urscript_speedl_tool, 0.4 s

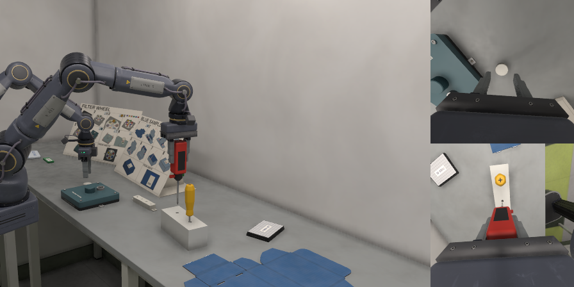R -105 391 1378, 0 100 0, -84 0 -54, 42. L -530 591 1799, 0 100 0, -8 0 100, 50. Base. Camera 651, 1 24 97, 100 -4 0

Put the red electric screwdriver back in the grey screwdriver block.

speedl(in_tool([-0.001, 0.001, 0.043, 0.00, 0.00, 0.00]), a=5) # right
rq_move(189) # right
speedl(in_tool([0.000, 0.000, 0.000, 0.00, 0.00, 0.00]), a=5) # left
rq_move(138) # left
set_base([0.000, 0.000, 0.000])
